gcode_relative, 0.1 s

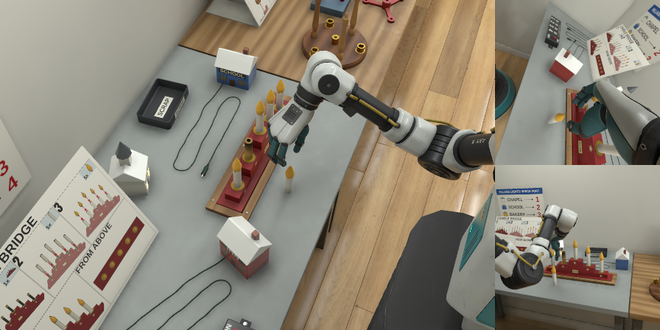R 454 -267 153, 0 0 -100, 41 91 0, 35, tips 15 22 125, 24 72 125, 7 72 125, -10 41 65, -21 40 59. Base. Camera 205 518 1236, 24 -53 -81, -91 -41 0

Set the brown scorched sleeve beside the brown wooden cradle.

G91 G1 X17.3 Y-1.2 Z1.4 A0.0 B-0.1 C-0.3 S35.0
